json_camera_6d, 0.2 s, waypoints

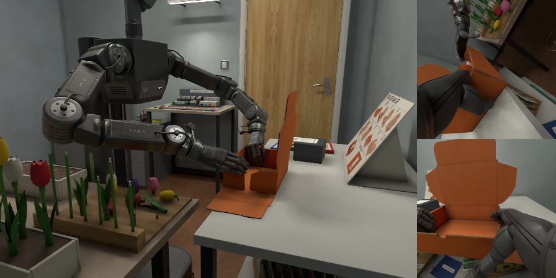R 64 84 955, 49 54 68, 82 -3 -57, 81, tips 13 -25 94, 18 103 95, 3 104 96, -10 104 94, -24 99 76. L 182 88 1139, 24 97 -1, 44 -10 89, 6, tips 12 -31 103, 18 -50 105, 3 -50 105, -10 -50 102, -24 -50 92. Base. Camera 413, 0 -97 -23
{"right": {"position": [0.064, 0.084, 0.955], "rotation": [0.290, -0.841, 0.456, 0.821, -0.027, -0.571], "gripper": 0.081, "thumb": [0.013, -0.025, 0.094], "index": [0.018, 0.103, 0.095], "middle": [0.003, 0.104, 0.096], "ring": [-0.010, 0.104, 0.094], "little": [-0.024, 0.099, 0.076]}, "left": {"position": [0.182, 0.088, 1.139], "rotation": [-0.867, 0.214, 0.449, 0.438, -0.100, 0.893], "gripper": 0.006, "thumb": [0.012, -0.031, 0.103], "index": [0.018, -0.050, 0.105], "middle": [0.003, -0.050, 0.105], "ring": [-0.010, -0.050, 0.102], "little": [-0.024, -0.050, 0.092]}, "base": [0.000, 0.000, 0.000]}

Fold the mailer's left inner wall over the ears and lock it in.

{"right": {"position": [0.066, 0.085, 0.955], "rotation": [0.292, -0.841, 0.456, 0.821, -0.024, -0.571], "gripper": 0.081, "thumb": [0.012, -0.024, 0.095], "index": [0.018, 0.103, 0.096], "middle": [0.003, 0.103, 0.096], "ring": [-0.010, 0.104, 0.093], "little": [-0.024, 0.101, 0.075]}, "left": {"position": [0.183, 0.091, 1.141], "rotation": [-0.865, 0.215, 0.454, 0.425, -0.170, 0.889], "gripper": 0.000, "thumb": [0.013, -0.035, 0.102], "index": [0.018, -0.048, 0.103], "middle": [0.003, -0.049, 0.104], "ring": [-0.010, -0.048, 0.102], "little": [-0.024, -0.049, 0.092]}, "base": [0.000, 0.000, 0.000]}
